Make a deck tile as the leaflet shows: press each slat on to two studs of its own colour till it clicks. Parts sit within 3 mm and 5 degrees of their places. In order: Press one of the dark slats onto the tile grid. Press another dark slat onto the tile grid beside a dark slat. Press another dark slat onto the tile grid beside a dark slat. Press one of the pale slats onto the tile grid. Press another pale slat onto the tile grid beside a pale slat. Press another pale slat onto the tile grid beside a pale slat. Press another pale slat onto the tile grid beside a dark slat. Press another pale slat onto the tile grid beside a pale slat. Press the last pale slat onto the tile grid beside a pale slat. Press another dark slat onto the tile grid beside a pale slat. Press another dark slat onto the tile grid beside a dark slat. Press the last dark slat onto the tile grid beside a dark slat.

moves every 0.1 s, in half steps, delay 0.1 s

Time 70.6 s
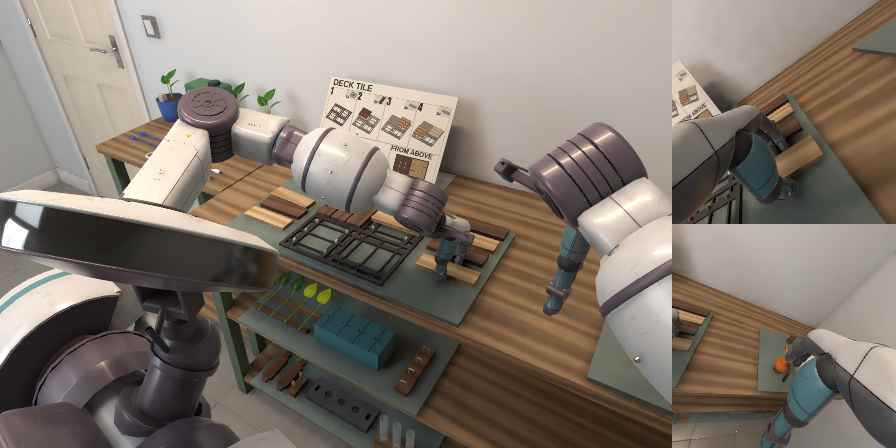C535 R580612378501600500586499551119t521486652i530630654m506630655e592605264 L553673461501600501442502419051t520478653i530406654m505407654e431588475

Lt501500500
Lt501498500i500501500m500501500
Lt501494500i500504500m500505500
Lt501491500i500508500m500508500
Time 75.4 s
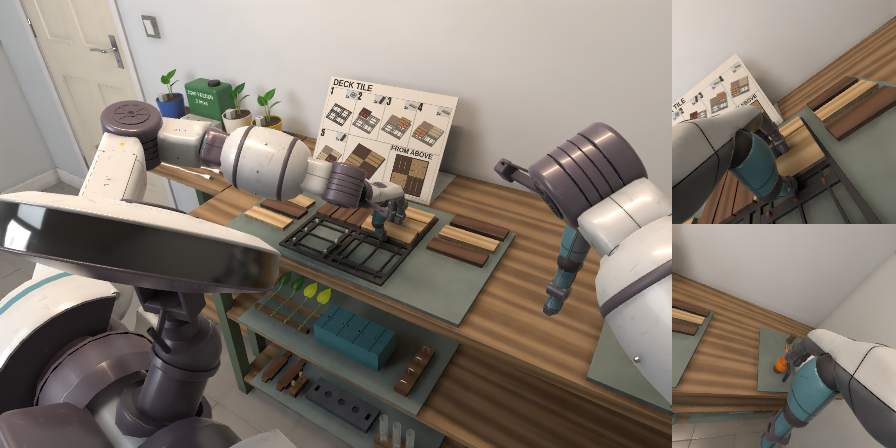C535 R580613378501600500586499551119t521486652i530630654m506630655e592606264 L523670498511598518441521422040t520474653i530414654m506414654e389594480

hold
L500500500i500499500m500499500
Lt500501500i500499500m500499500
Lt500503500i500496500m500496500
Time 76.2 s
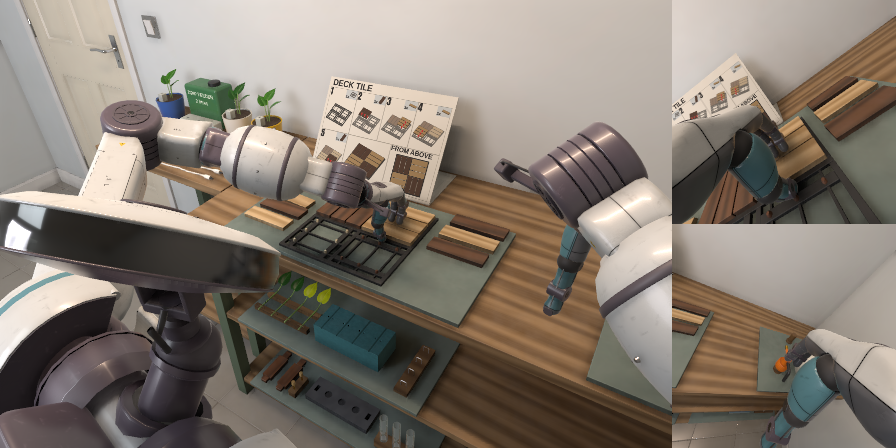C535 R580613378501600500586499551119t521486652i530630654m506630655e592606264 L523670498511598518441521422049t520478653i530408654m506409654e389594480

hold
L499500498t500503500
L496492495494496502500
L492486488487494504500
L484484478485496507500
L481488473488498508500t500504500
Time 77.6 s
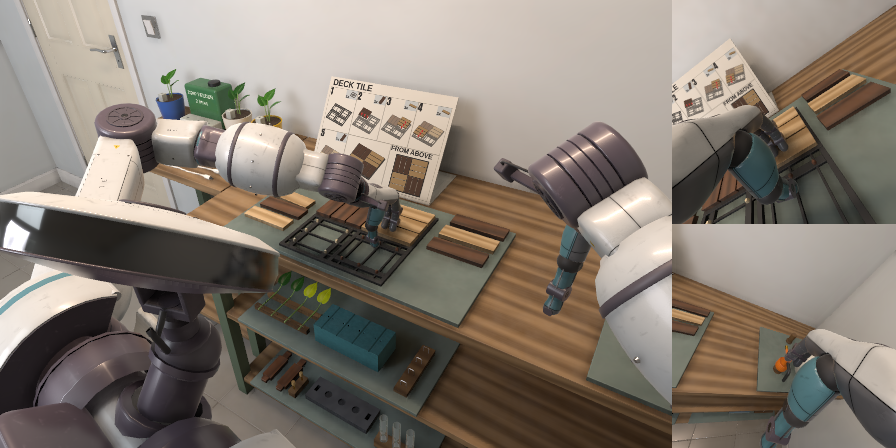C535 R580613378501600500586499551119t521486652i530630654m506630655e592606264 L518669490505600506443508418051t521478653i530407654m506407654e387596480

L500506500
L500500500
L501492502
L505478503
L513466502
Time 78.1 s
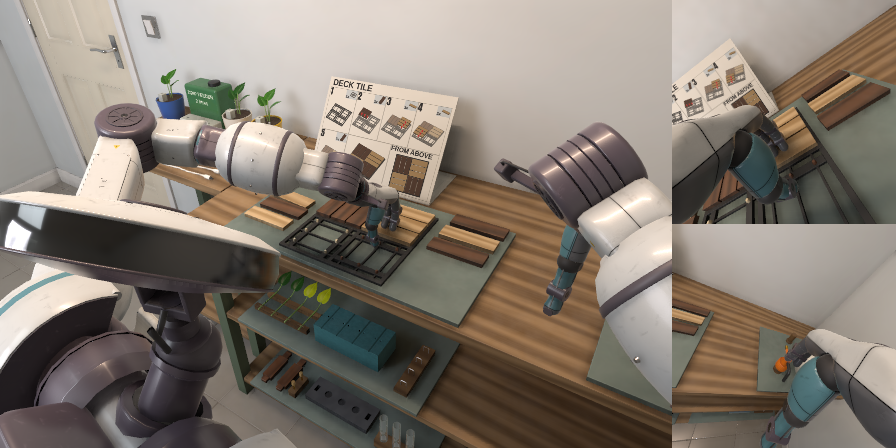C535 R580613378501600500586499551119t521486652i530630654m506630655e592606264 L518669490505600506443508418051t521478653i530407655m506407654e387595480

L535472499e535480499
L562486497e563480500
L592496498502500499500e595488501
L611500498e609492498
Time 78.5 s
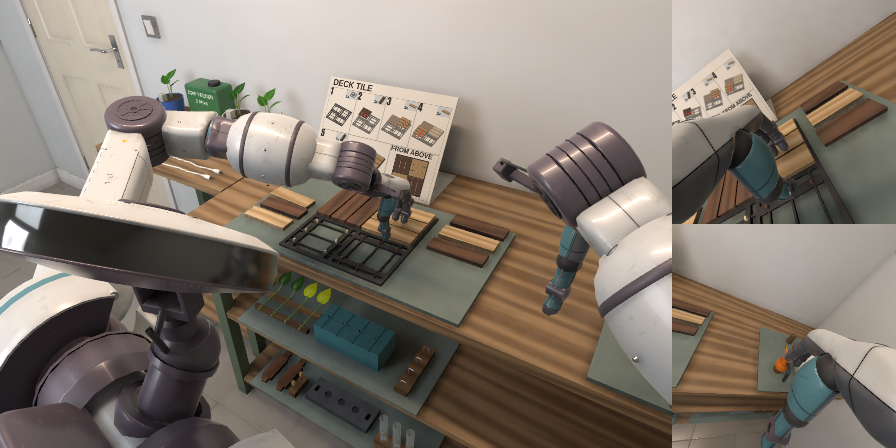C535 R580612378501600500586499551119t521486652i530630654m506630655e592606264 L527663490505600506443507418051t521478653i530406655m506407654e393592480

L618502500e618496493
L620500499504500499500e618496487
L617504498e612500482
L615504496503502497500e607508480
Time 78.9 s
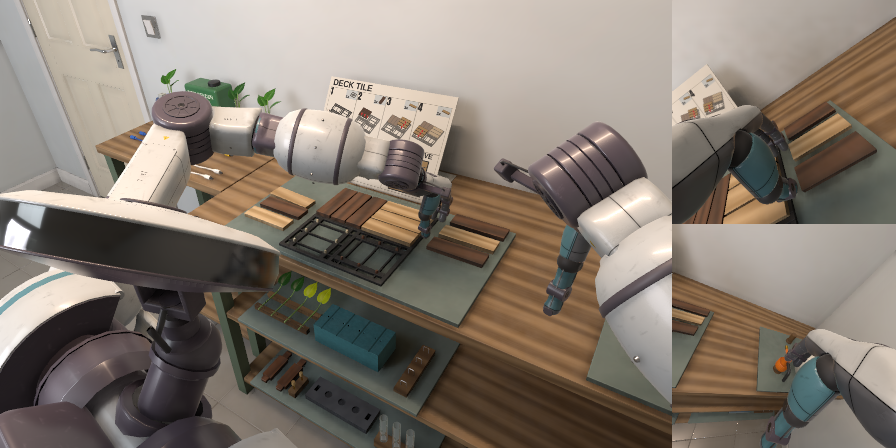C535 R580613378501600500586499551119t521486652i530630654m506630655e592605264 L548664490504600506443507418051t521478653i530406655m506407654e417591479

L599510499e590510479
L578516500503500497500
L546514500
L521506501
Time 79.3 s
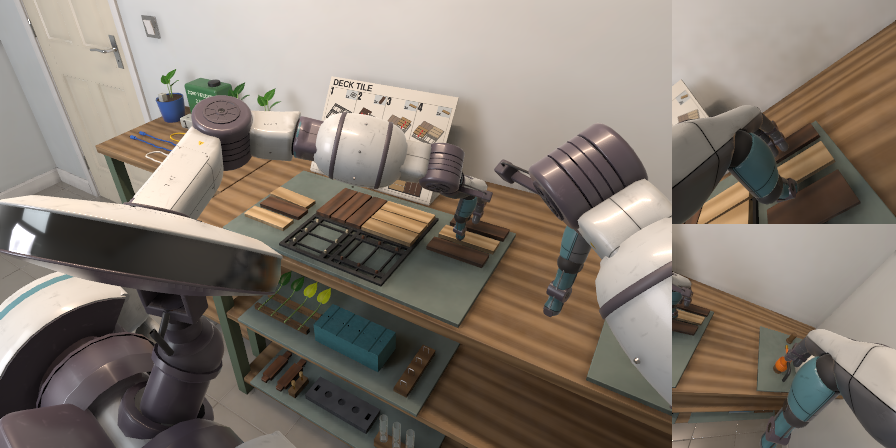C535 R581613378501600500586499551119t521486652i530630654m506630655e593606264 L570666490505600507442509419051t521478653i530406655m506407654e437593475

hold
L500502500
hold
hold
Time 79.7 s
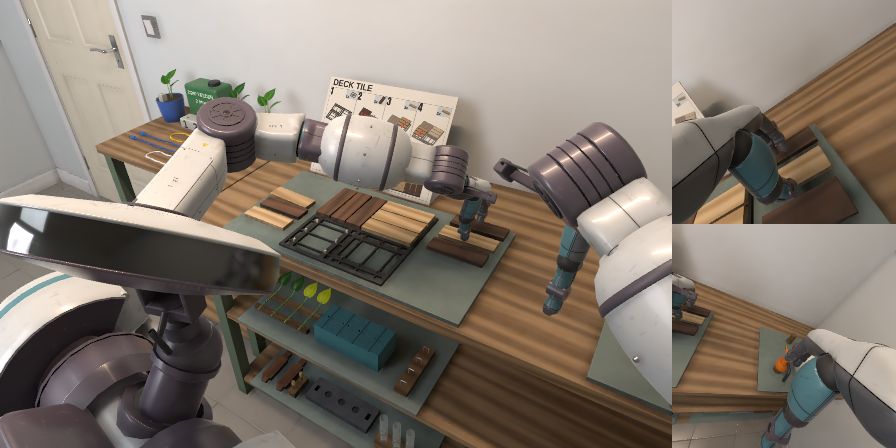C535 R580612378501600500586499551119t521486652i530630654m506630655e592606264 L572667490506600508442510419051t521478653i530406655m506407654e440594474

hold
hold
L500508500
L502518499
L502522499
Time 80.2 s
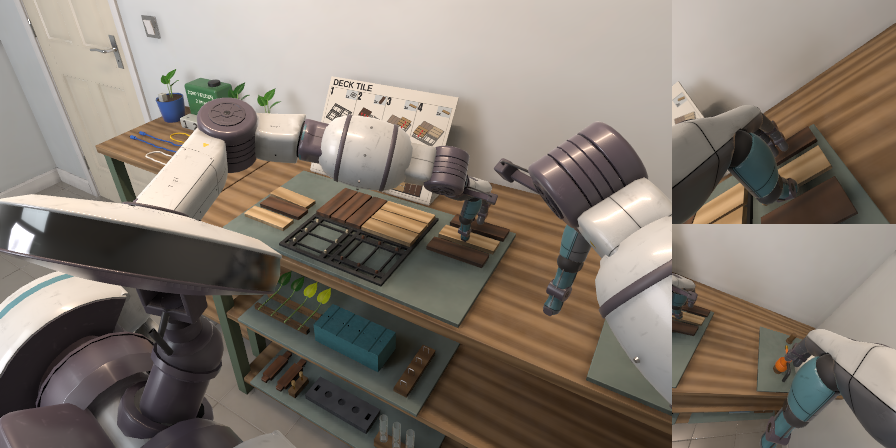C535 R580613378501600500586499551119t521486652i530630654m506630655e593606264 L572667490506600508442510419051t521478653i530406655m506407654e440594474

L500516500502500499500
L493508492503500497500
L489504485
L492508488493500504500t500501500
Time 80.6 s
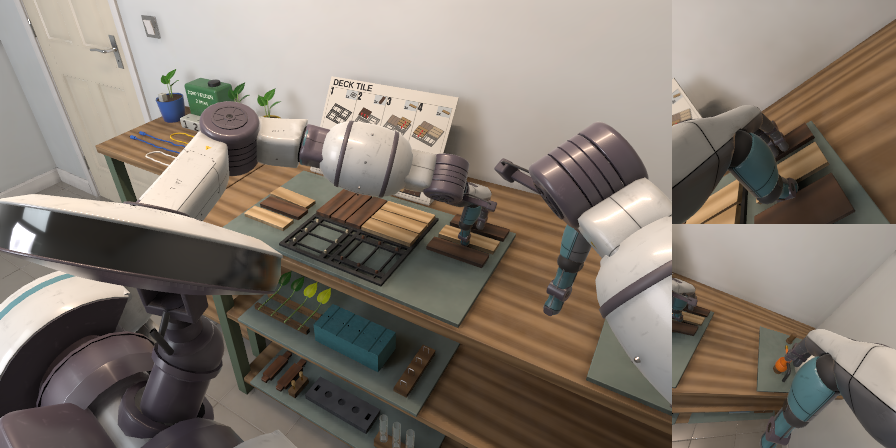C535 R580613378501600500586499551119t521486652i530630654m506630655e593606264 L572671489506599509443511419049t521476653i530406655m506407654e440596475

L499510498487500511500t500502500e513500496
L507508508485500511500t500503500e519500494
L511502515488500508500t500504500e519500494
L512498517490500508500
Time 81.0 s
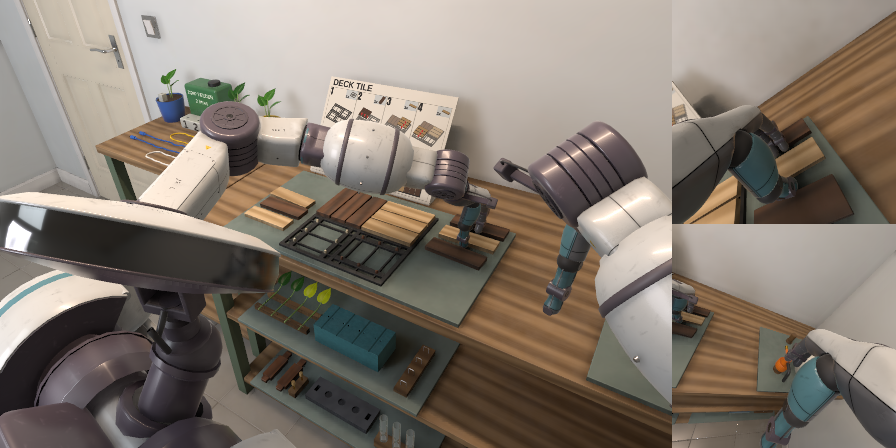C535 R580612378501600500586499551119t521486652i530630654m506630655e592606264 L571671488502600503442504418048t521475653i530406655m506407654e441596474

L512500517492500507500t500501500
L504504505499500503500t500499500i500499499
L493510492505500496500i500498499
L490516489508500493500
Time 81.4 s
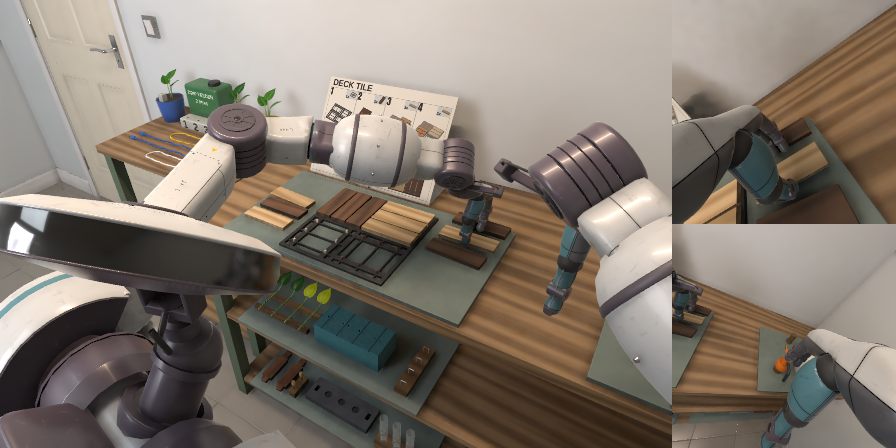C535 R580613378501600500586499551119t521486652i530630654m506630655e592606264 L573671490498600497442496418050t521478653i530408655m506407654e444597473

L492516490506500494500i500499500
hold
L499506498
Li500501500
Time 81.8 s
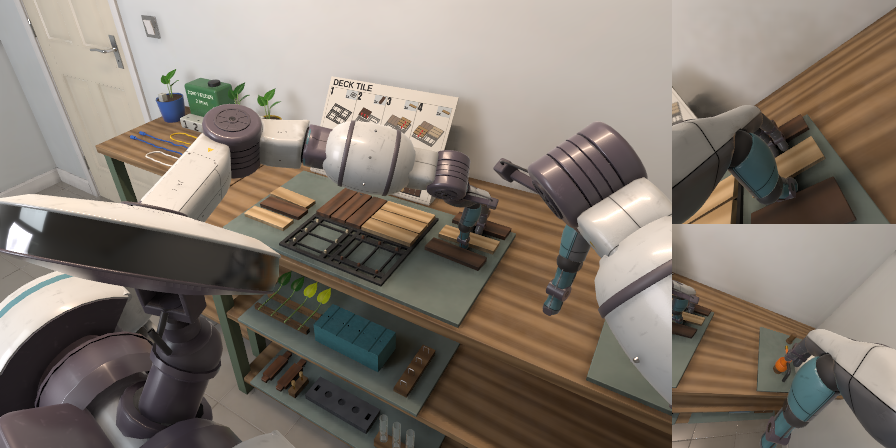C535 R580612378501600500586499551119t521486652i530630654m506630655e592606264 L571673489502600501442502418049t521476653i530406654m506407654e441597474

hold
L500506500502500499500t500500501m500501500
Lt500496500i500504500m500505500
Li500507500
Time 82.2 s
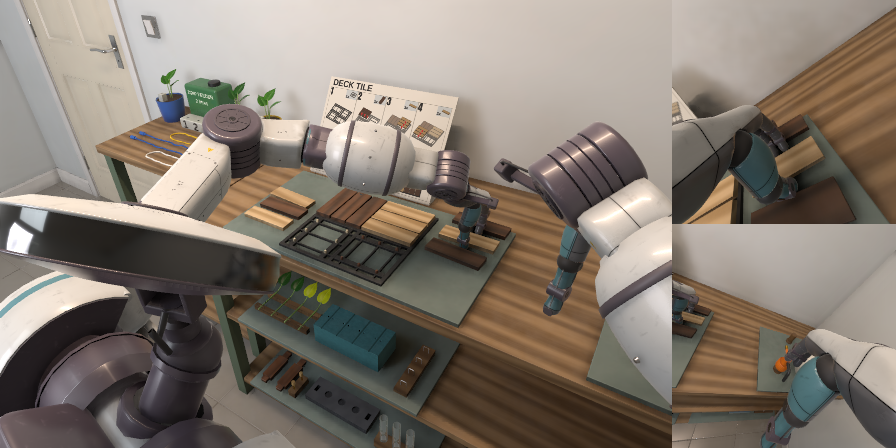C535 R580613378501600500586499551119t521486652i530630654m506630655e592606264 L571673489502600501442502418049t521476653i530407654m506407654e441597474

Lt500496500i500509500m500505500
Lt500496500i500504500m500499500
Lt501499500i500499500m501500500
Lt501494499i500501500m500501500
Lt501489498i500505499m500504499
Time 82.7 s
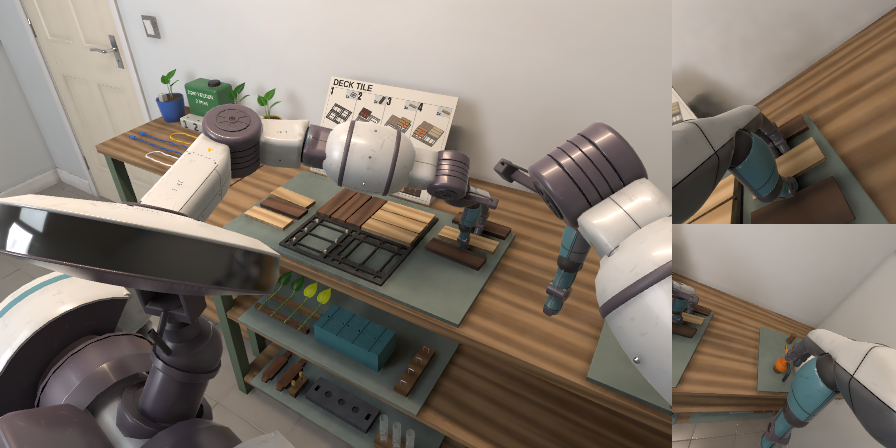C535 R580613378501600500586499551119t521486652i530630654m506630655e592606264 L571673488501600501442502418043t521475653i530412654m506411654e441597474

L501504502t501488498i500506499
L501494504t501487498i500507499m500504499
L503482503e499484496
L503460501m500504499
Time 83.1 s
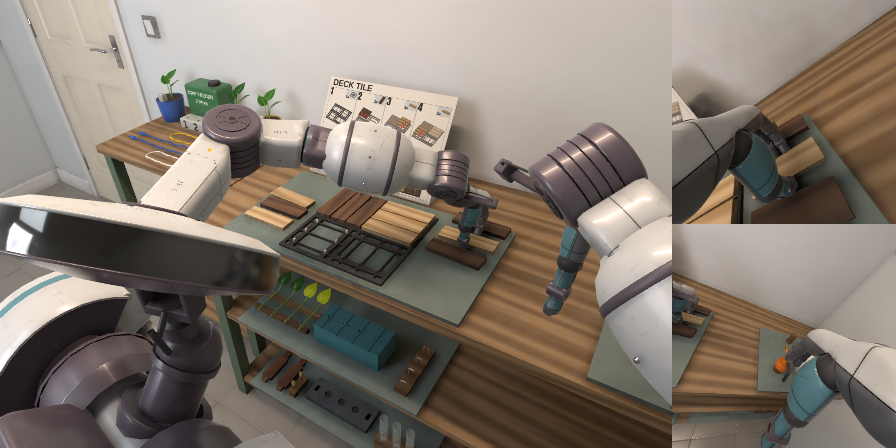C535 R580613378501600500586499551119t521486652i530630654m506630655e592606264 L571673488501600501442502418040t521474653i530413654m506413654e441597474

L496444499
L480454502
L461470509502500499500
L434488517504500499500e434488517
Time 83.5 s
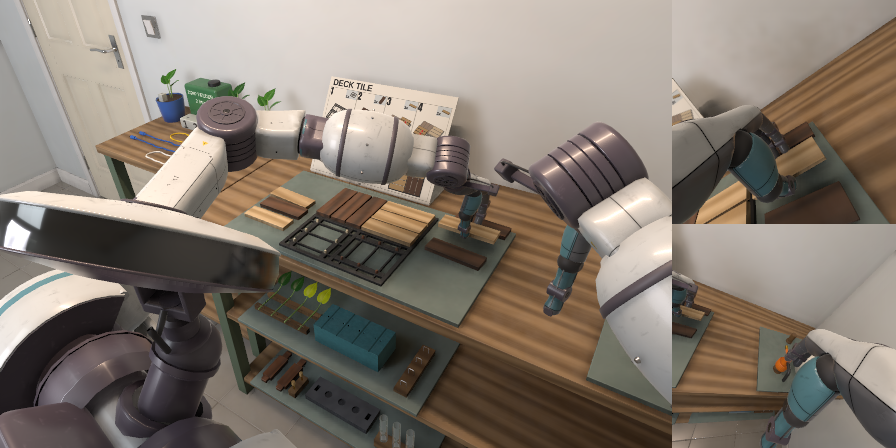C535 R580613378501600500586499551119t521486652i530630654m506630655e592606264 L570664489502600502442503418040t521473653i530413655m506412654e439593474

L410496521505500496500e410486521
L394500524505500496500e392494523
L390496523505500496500e385502521
L388502524503500497500e385510516
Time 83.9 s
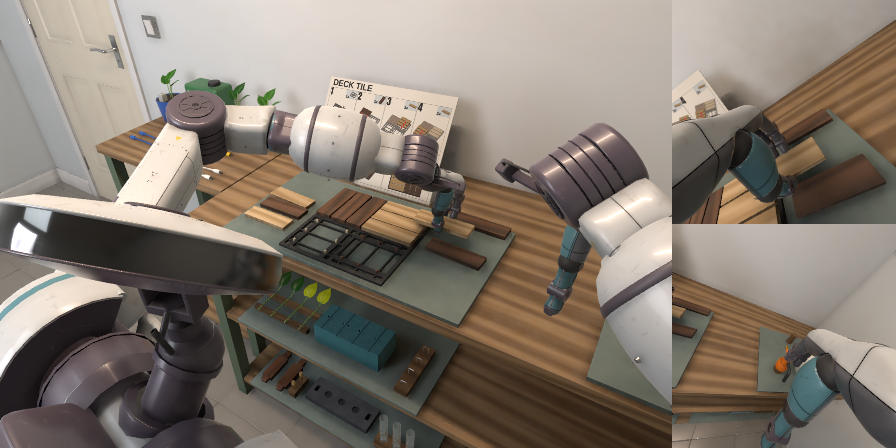C535 R580613378500600500586499551119t521486652i530630654m506630655e593606264 L553663493504600506442507419040t521473653i530413655m506413654e421590478

L390502525503500497500e385510510
L390502525503500497500e384512504
L388500524506500498500e382514498
L388500524506500498500e380518493
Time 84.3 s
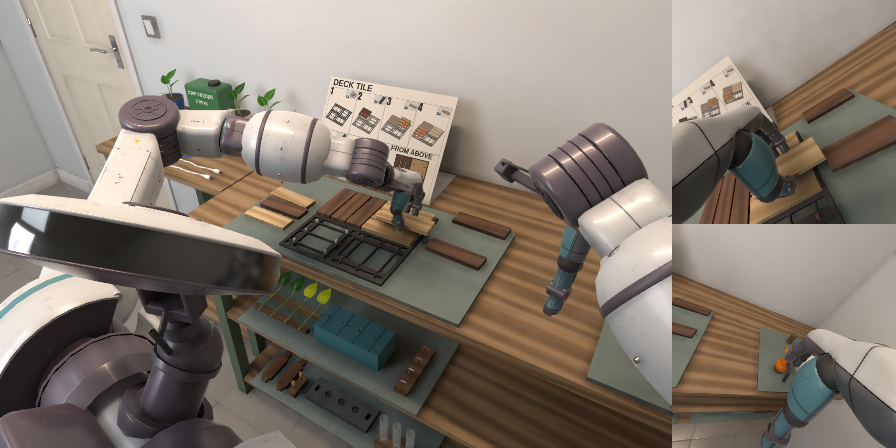C535 R580613378500600500586499551119t521486652i530630654m506630655e592606264 L530663498507599510443512419040t521473653i530413655m506413654e396593480

L390502523505500496500e378524487
L390500525503500497500e382532481
R500500500 L392502524503500497500e381552478
L398506523504500499500
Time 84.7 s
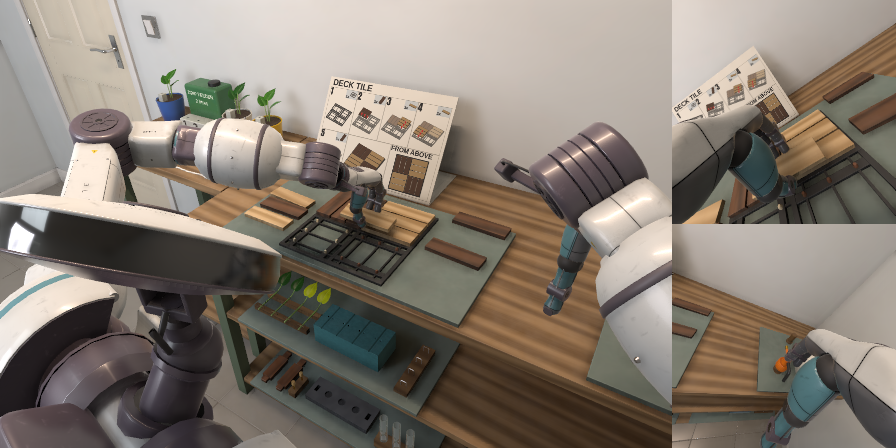C535 R580613378500600500586499551119t521486652i530630654m506630655e592606264 L507663503510598514443517420040t521473653i530413655m506413654e371598478

L408510521506500498500
L433514515
L458520507
L484518503500500500500
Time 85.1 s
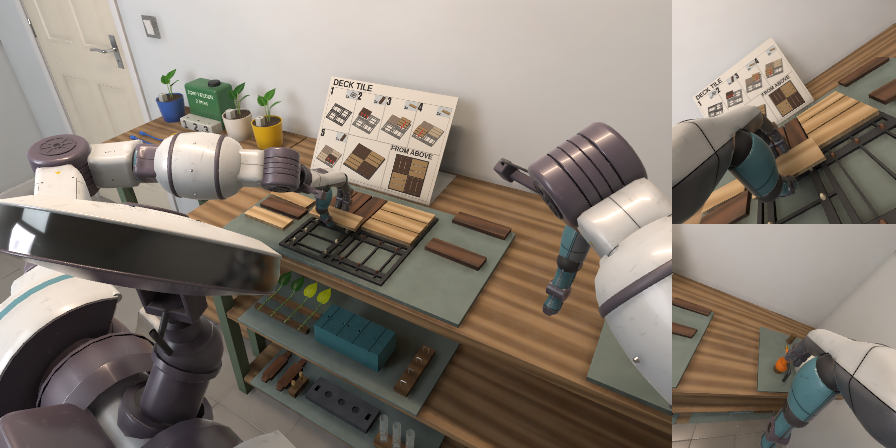C535 R580613378501600500586499551119t521486652i530630654m506630655e593606264 L488665508512598517443521420040t521473653i530413655m506413654e351607472

L496512501
L500506500
hold
hold
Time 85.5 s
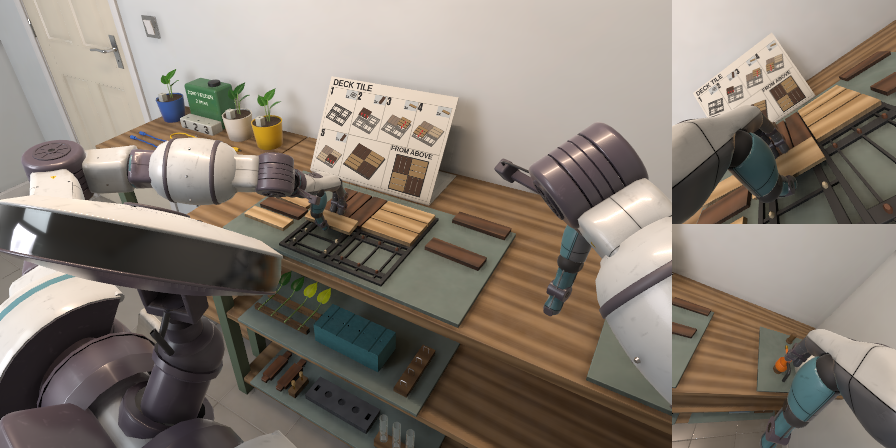C535 R580613378501600500586499551119t521486652i530630654m506630655e593606264 L486667508512598517443521420040t521473653i530413655m506413654e349609471

hold
hold
L501504502
L501506502
L501508502
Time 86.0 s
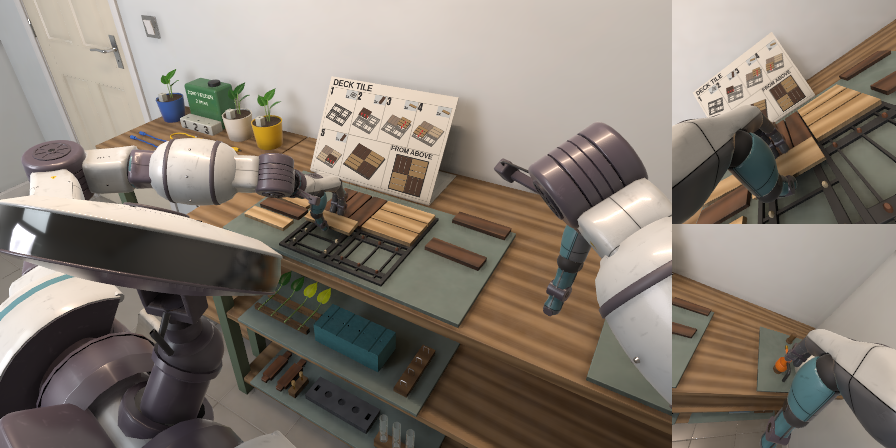C535 R580613378501600500586499551119t521486652i530630654m506630655e593606264 L486668508512598517443521420040t521473653i530413655m506413654e349609471

L500508500
L500508500t500489498i499508498
L500506500
L500506500
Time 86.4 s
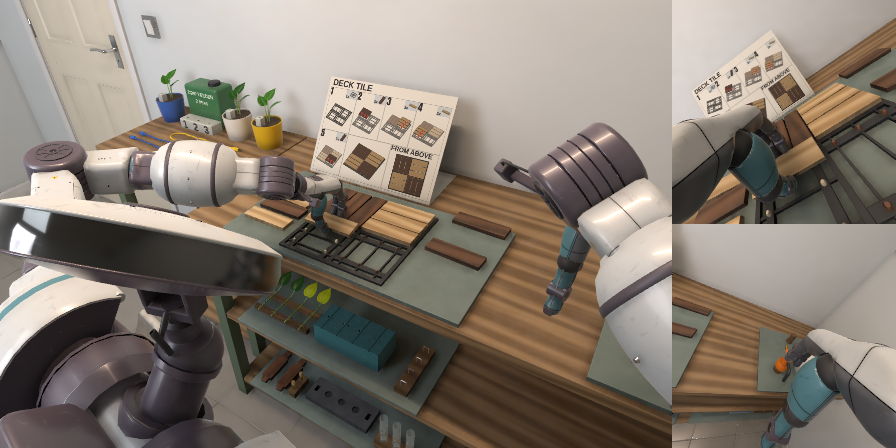C535 R580613378501600500586499551119t521486652i530630654m506630655e593606264 L486669508512598517443521420040t521473653i530413655m506413654e349609471

hold
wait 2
L500502500t500494499i500504499m500502499
Lt500499500i500501500m500501500
Lt500501500i500499500m500499500
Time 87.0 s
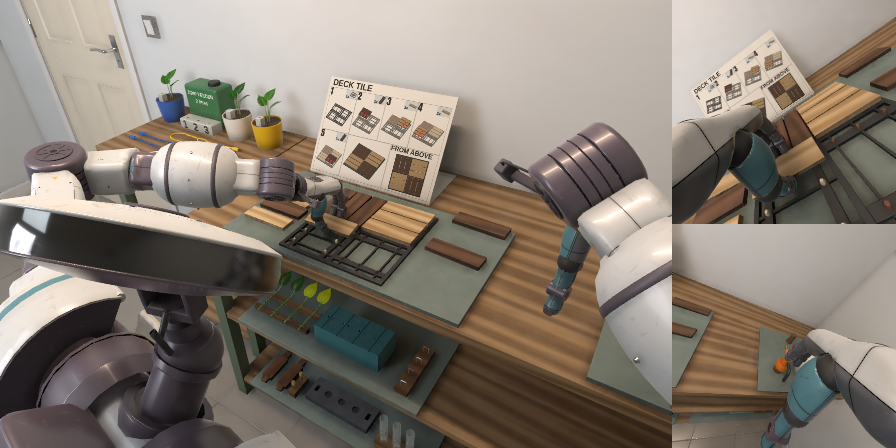C535 R580613378501600500586499551119t521486652i530630654m506630655e593606264 L486670508512598517443521420040t521473653i529413654m506413654e349610472

L500500500i500499500m500499500
Lt500501500i500499500m500498500
Lt500501500i500499500m500498500
Lt500503500i500496500m500496500
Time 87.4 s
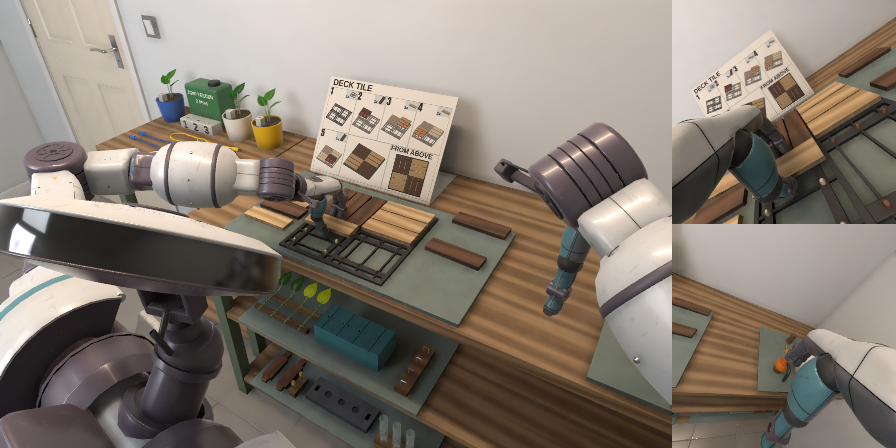C535 R580613378501600500586499551119t521486652i530630654m506630655e593606264 L486670508512598517443521420043t521475653i529412654m506412654e349610472

hold
Li500497500m500497500
Lt501501500
Li500499500
